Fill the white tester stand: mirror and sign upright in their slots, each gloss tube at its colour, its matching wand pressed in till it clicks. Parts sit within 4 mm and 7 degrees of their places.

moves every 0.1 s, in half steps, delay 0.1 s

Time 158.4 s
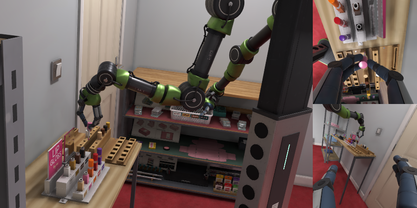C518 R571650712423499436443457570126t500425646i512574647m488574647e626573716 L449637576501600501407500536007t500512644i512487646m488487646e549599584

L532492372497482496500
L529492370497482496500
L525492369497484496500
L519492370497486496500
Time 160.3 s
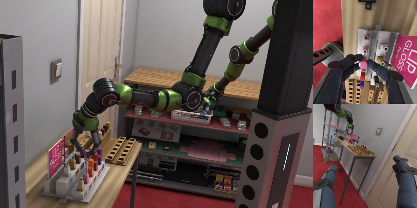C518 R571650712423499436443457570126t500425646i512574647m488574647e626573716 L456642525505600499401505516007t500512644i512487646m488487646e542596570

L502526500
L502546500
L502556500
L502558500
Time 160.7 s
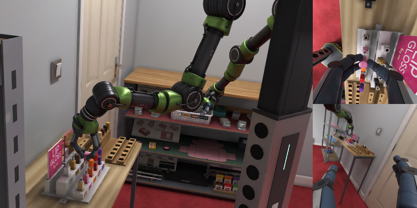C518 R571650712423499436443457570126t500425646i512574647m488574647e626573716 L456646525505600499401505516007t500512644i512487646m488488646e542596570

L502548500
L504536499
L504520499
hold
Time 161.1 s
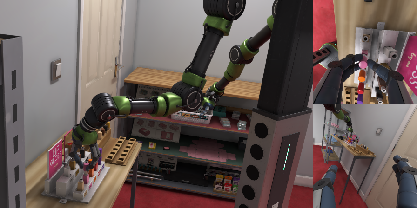C518 R571650712423499436443457570126t500425646i512574647m488574647e626573716 L456656525505600499401505516007t500512644i512487646m488488646e542596570

hold
hold
L502506500
L502514500
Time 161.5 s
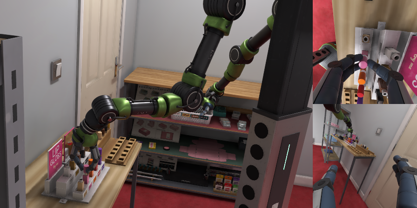C518 R571650712423499436443457570126t500425646i512574647m488574647e626573716 L456657525505600499401505516007t500512644i512487646m488488646e543596570

L502522500
L504528499
hold
Lt500480490i500516493m500516493
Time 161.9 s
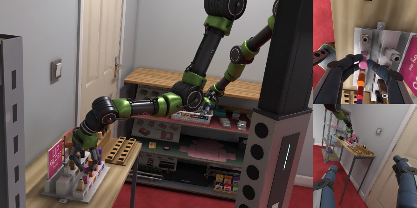C518 R571650713423498436443457570126t500425646i512574647m488574647e626573716 L456658525504600499401504516007t500512644i512487645m488488645e542596570

hold
hold
L504510501t500490496i500509497m500509497
L504498501t500501500i500501500m500501500
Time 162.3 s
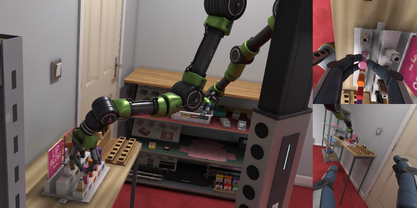C518 R571650713423498436443457570126t500425646i512574647m488574647e626573716 L455658525504600499401504516007t500511643i512487645m488487645e542596570

L504496499t500502500i500499500m500499500
L504494499t500503500i500498500m500498500
L504476499t500503500i500497500m500497500
L503454508t500506501i500494500m500494500
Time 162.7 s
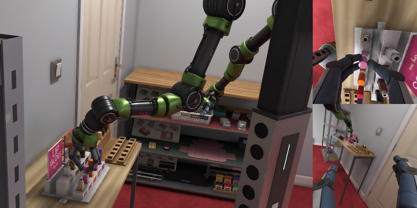C518 R571650712423499436443457570126t500425646i512574647m488574647e626573716 L456657525505600499401505516012t500514644i512485646m488485646e542596570

L503444536500502502500t500507501i500493500m500493500
L502452568500504502500i500495501m500495501
L503470603500508500500t500504501
L500482621500510502500
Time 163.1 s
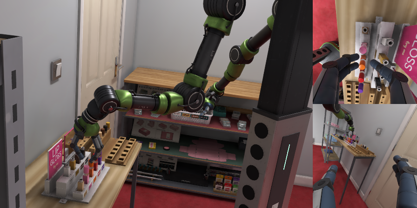C518 R571650712423499436443457570126t500425646i512574647m488574647e626573716 L456649533504600499402504518025t500521645i512478646m488479646e545597573

L501490631502514502500
L501492633502516502500
L501494633502516502500
L501494633503518504500
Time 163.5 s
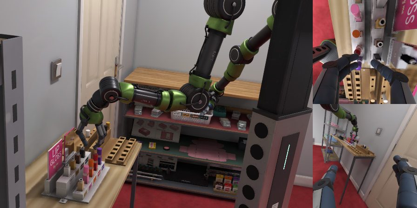C518 R571650712423499436443457570126t500425646i512574647m488574647e626573716 L455647557503600499404503526027t500522645i512478647m488478647e551599581

L499494634503518504500
L499494634503516504500
L499494634503516504500
L501496633503514504500
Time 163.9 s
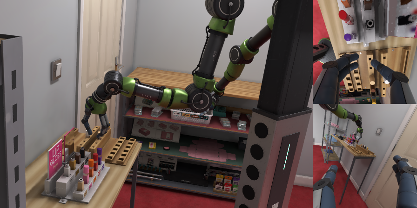C518 R571650712423499436443457570126t500425646i512574647m488574647e626573716 L455646581501600499407501536027t500522645i512478647m488478647e556600586

L500502627502512502500
L501510615502510502500
L500526583
L503536548
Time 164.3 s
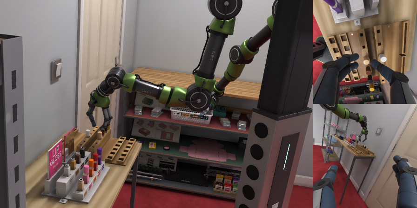C518 R571650712423499436443457570126t500425646i512574647m488574647e626573716 L455647604500600499410500543027t500522645i512478647m488478647e557601589

L503530518
L503516504
hold
hold
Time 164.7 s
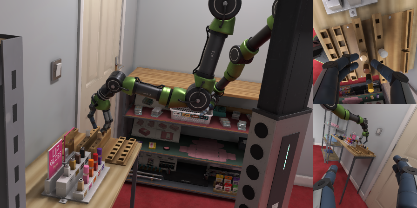C518 R571650712423499436443457570126t500425646i512574647m488574647e626573716 L455652608500600500410500543027t500522645i512478647m488478647e557601589

hold
L500514500
L500528500500502500500
L500536500t500497499i500503499m500503499
L502532498t500498500i500503500m500502500
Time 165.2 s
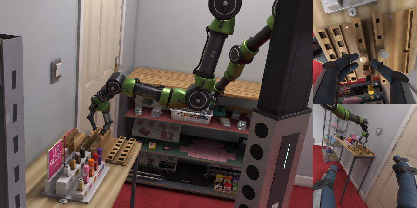C518 R571650713423499436443457570126t500425646i512574647m488574647e626573716 L455654608500600500410500544027t500522645i512478647m488478647e557601589

L502522498t500496499i500503499m500503499
Lt500493498i500506499m500506499
Lt500499500i500501500m500501500
Lt500497499i500504499m500503499
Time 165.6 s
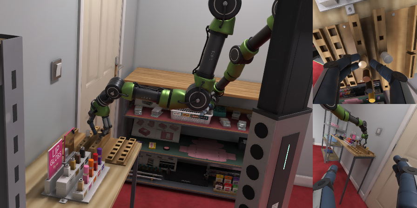C518 R571650712423499436443457570126t500425646i512574647m488574647e626573716 L455659608500600500410500544020t500518644i512481646m488481646e556601589

Lt500499502i500503501m500503501
Lm500503501
Lt500498501i500503501
Lt500496500i500504500m500504500
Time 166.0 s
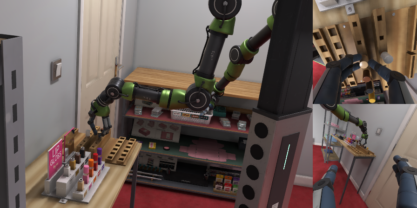C518 R571650712423499436443457570126t500425646i512574647m488574647e626573716 L455659608500600500410500544014t500516645i512485646m488485646e557601589

Lt500495500i500505500m500505500
Lt500499500i500502500m500501500
Lt500491496i500508497m500507497
Lt500482491i500514494m500514494
Lt500478488i500518491m500518492
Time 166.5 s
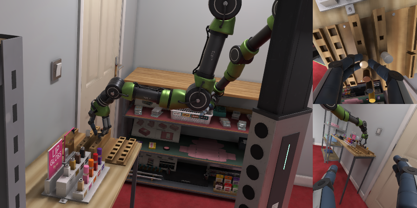C518 R571650712423499436443457570126t500425646i512574647m488574647e626573716 L455659608500600500410500544010t500514645i512487647m488487647e557601589

L502494500m500517492
L502476500i500518492m500518492
L502454500t500480490
L502434500
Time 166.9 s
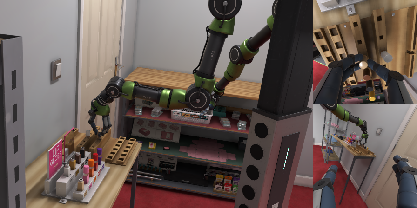C518 R571650712423499436443457570126t500425646i512574647m488574647e626573716 L455657608500600500410500544007t500512644i512488646m488487646e557601589

L501426496
L501424478500498500500
L499428452500496500500
L500444419500494498500
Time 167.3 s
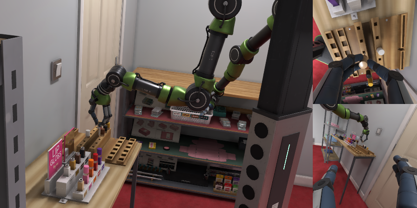C518 R571650713423498436443457570126t500425646i512574647m488574647e626573716 L455644606499600500410499544007t500512644i512488646m488487646e556601589

L501464395500492498500
L503482380500490498500
L502490376500490498500
L502492374500488498500
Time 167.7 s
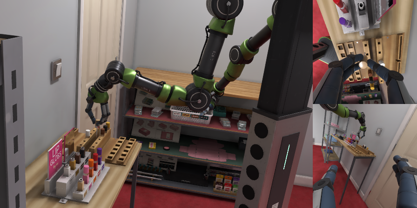C518 R571650712423498436443457570126t500425646i512574647m488574647e626573716 L455638587500600500408500539007t500512644i512488646m488487646e555600587

L500494375497488496500
L500494375497486496500
L502494374497486496500
L502494374498486498500
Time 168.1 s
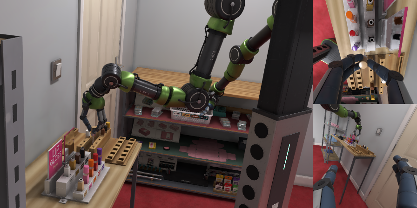C518 R571650712423499436443457570126t500425646i512574647m488574647e626573716 L454637565502600500405502532007t500512644i512488646m488487646e551600583

L502494374498486498500
L502494374498486498500
L502492376498486498500
L502494376498488498500
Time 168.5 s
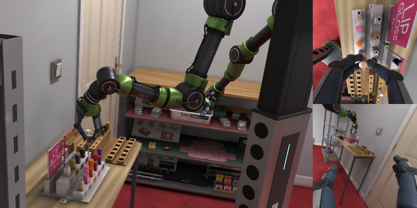C518 R571650712423499436443457570126t500425646i512574647m488574647e626573716 L454636542504600500403503523007t500512644i512488646m488487646e546598577

L500494377498490498500
L501502383500492498500
L503512394500494498500
L503526427
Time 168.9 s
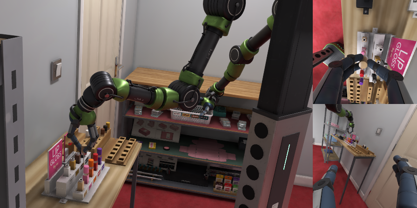C518 R571650712423499436443457570126t500425646i512574647m488574647e626573716 L454636520505600500402505517007t500512644i512488646m488487646e539594567

L502532459498498500500
L504526485
L503514495
hold
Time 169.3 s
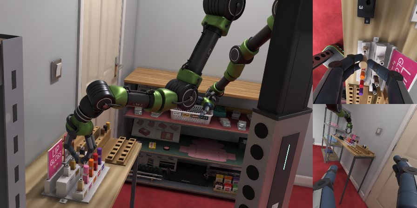C518 R571650712423499436443457570126t500425646i512574647m488574647e626573716 L454641513505600500401505516007t500512644i512488646m488487646e536592563

hold
hold
L502502500
L502508502
L502528502
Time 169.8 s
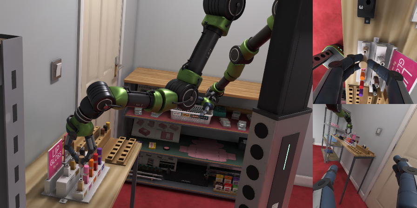C518 R571650712423499436443457570126t500425646i512574647m488574647e626573716 L454642513505600499401505516007t500512644i512488646m488487646e537592563

L504546501
L504558501
L504558499
L502548498
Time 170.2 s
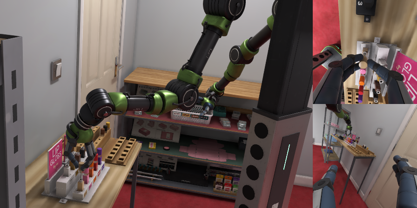C518 R571650712423499436443457570126t500425646i512574647m488574647e626573716 L454649513506600500401505516007t500512644i512488646m488487646e537592563

L502536498
L502520500t500481491i500518491m500519491
hold
L504500501
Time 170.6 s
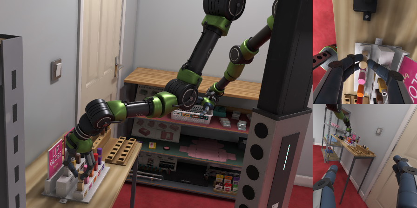C518 R571650712423499436443457570126t500425646i512574647m488574647e626573716 L454657513505600499401505516007t500512644i512488646m488487646e536592563

hold
hold
L502508500
L502516500
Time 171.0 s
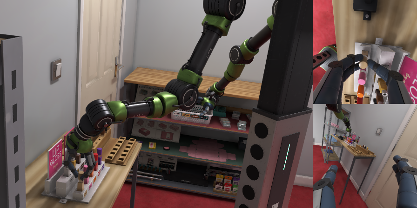C518 R571650712423499436443457570126t500425646i512574647m488574647e626573716 L454657513505600499401505516007t500512644i512488646m488487646e537592563

L504524499
L504530501
L504528501
L504528501t500480490i500517493m500517493
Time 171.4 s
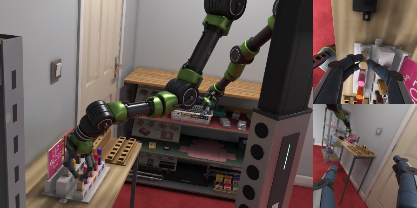C518 R571650713423498436443457570126t500425646i512574647m488574647e626573716 L454658513504600499401504516007t500512644i512488645m488487645e536592563

hold
hold
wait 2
L504512501t500485493i500513495m500514495
L504500501t500495498i500505499m500505499
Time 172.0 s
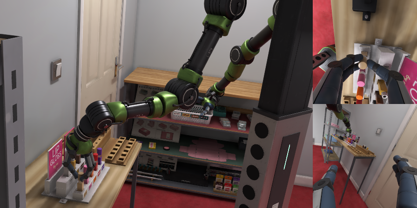C518 R571650713423498436443457570126t500425646i512574647m488574647e626573715 L454658513504600499401505516007t500511643i512488646m488487646e536592562

L504498501t500501500i500499500m500499500
L504496501t500502500i500498500m500498500
L504476501t500503500i500497500m500497500
L505456505t500503500i500496500m500496500
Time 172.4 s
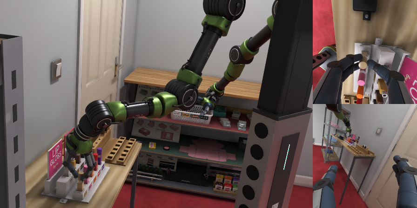C518 R571650712423499436443457570126t500425646i512574647m488574647e626573716 L454657513505600499401505516011t500514644i512486646m488485646e536592563

L506444529500504502500t500507501i500493500m500494500
L511452559500508500500i500493500
L511468591500514500500t500506501i500495500
L510484612500520500500t500503501
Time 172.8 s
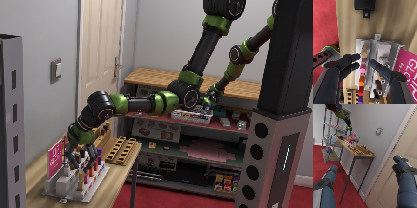C518 R571650712423499436443457570126t500425646i512574647m488574647e626573716 L454650518505600499402505518022t500519644i512480646m488480646e539594566

L504492623502524502500t500502501
L498494626502528502500
L492494624502530502500
L490496625502532502500
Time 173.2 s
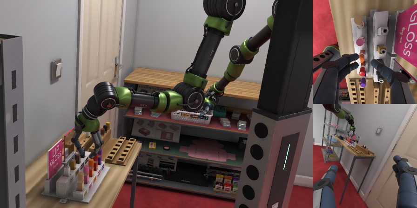C518 R571650712423499436443457570126t500425646i512574647m488574647e626573716 L455647539504600498405504531027t500523645i512478646m488478646e545598575

L488496625503534504500
L488496625503534504500
L486494625503534504500
L486496623504534501500
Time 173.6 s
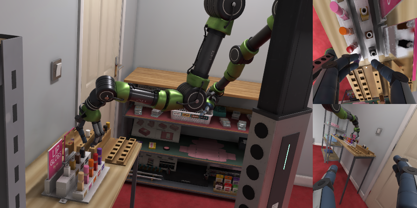C518 R571650712423499436443457570126t500425646i512574647m488574647e626573716 L452647562502600498414503550028t500523645i512478646m488478646e548599581

L484496624504534501500
L480496622502532502500
L476494623502528502500
L471496621502526502500
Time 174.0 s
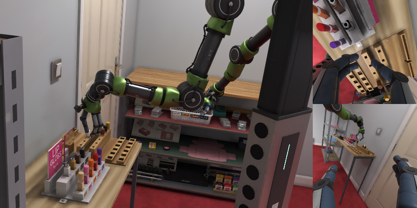C518 R571650712423499436443457570126t500425646i512574647m488574647e626573716 L449646584501600499426501567028t500523645i512478646m488478646e547599585

L468502614502522502500
L470512599502516502500
L478526568502510502500
L489536538
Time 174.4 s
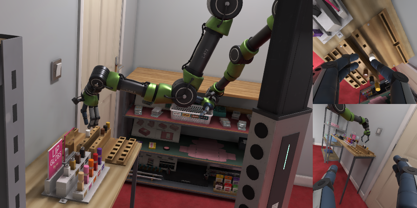C518 R571650712423499436443457570126t500425646i512574647m488574647e626573716 L443647605500600499436501577028t500523645i512478646m488478646e541597589

L496530513
L500516502
hold
hold
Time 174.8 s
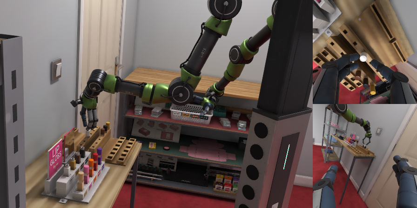C518 R571650712423499436443457570126t500425646i512574647m488574647e626573716 L441652610500600500438500579028t500523645i512478646m488478646e539596590

hold
L504512499
L504526499500500502500t500498500i500503500m500502500
L504534499t500497499i500501500
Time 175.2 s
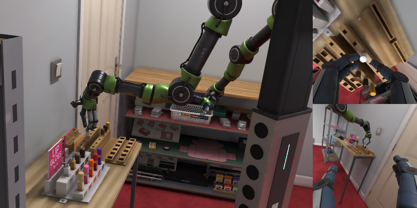C518 R571650713423499436443457570126t500425646i512574647m488574647e626573716 L442654610500600500438500578028t500523645i512478646m488478646e539597590

L502532500t500498500i500502500
L502520498t500496499i500502500m500502500
L502508498t500492498i500505499m500505499
Lt500499500i500501500m500501500
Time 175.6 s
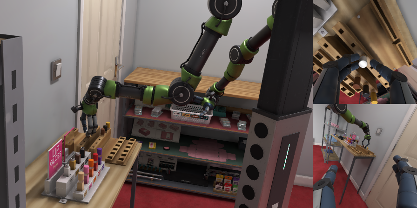C518 R571650712423499436443457570126t500425646i512574647m488574647e626573716 L442659610499600500438499579022t500519645i512480646m488481646e539597590

Lt500496499i500503499m500504499
Lt500498502i500503501m500503501
Lt500498501
Lt500498501i500503501m500503501
Lt500495500i500504500m500505500
Lt500500501i500505500m500505500
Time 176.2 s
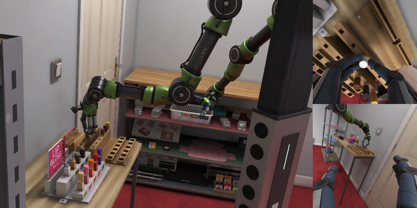C518 R571650712423499436443457570126t500425646i512574647m488574647e626573716 L442659610499600500438499578012t500514646i512485647m488486647e539597590

Lt500493497i500506498m500506498
L502500500t500484492i500512495m500512495
L502496500t500477487i500517492m500516492
L502476500m500516492
L502452500t500479489i500518492m500517492
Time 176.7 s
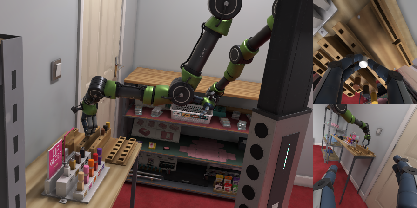C518 R571650712423499436443457570126t500425646i512574647m488574647e626573716 L442659610499600500438499578008t500512645i512486646m488488646e539597590

L502432500
L501424496t500480490
L502428471
L501438441500502498500
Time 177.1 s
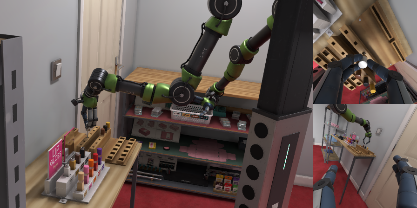C518 R571650712423499436443457570126t500425646i512574647m488574647e626573716 L442649610499600500438499579007t500511644i512486646m488488646e540597590

L501452409500506498500
L500464387500508498500
L500474375498510498500
L501476372498510498500
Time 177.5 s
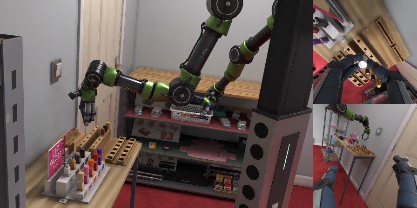C518 R571650713423498436443457570126t500425646i512574647m488574647e626573716 L441639596500600500440500580007t500511644i512486646m488488646e538596586

L501476370498512498500
L503476372498512498500
L501476372496512499500
L501478372496512499500
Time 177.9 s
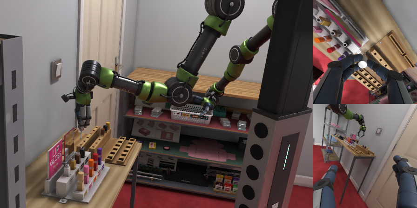C518 R571650712423499436443457570126t500425646i512574647m488574647e626573716 L441635573500600499446501584007t500511644i512486646m488488646e533594579

L501476370496512499500
L501476370498510498500
L501476370498510498500
L501478372498510498500
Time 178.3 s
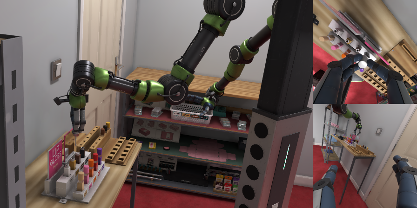C518 R571650712423499436443457570126t500425646i512574647m488574647e626573716 L441632550501600497452503588007t500511644i512486646m488488646e527590570

L503486380498508498500
L502496393498506498500
L503514423
L504528455
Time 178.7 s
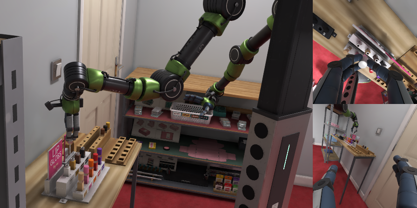C518 R571650712423499436443457570126t500425646i512574647m488574647e626573716 L441630528502600497457504590007t500511644i512486646m488488646e521583558

L504526483
L503514495
hold
hold
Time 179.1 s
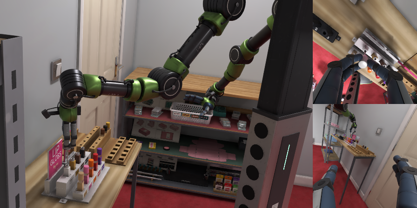C518 R571650712423499436443457570126t500425646i512574647m488574647e626573716 L441634522502600496458505590007t500511644i512486646m488488646e519581555

hold
Lt500481491i500519491m500518492
hold
L502502502498500500500
L503506504
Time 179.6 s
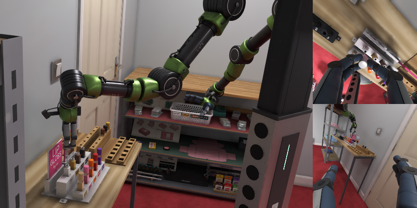C518 R571650712423499436443457570126t500425646i512574647m488574647e626573716 L441634522502600496458505590007t500512644i512487646m488488646e520581555

L503526504498500500500
L502544502498500500500
L504558499
L504558499
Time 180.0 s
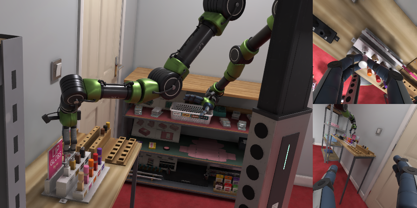C518 R571650712423499436443457570126t500425646i512574647m488574647e626573716 L441640522502600495458506590007t500512644i512487646m488488646e520581556

L504548499
L502536500
L502518500
hold
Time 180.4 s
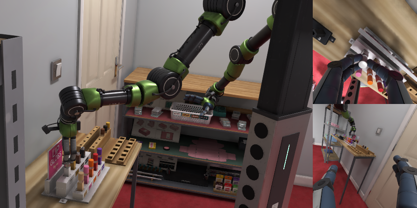C518 R571650712423499436443457570126t500425646i512574647m488574647e626573716 L441648522502600494458506590007t500512644i512487646m488488646e519581556

hold
hold
hold
L504508499
L504516499
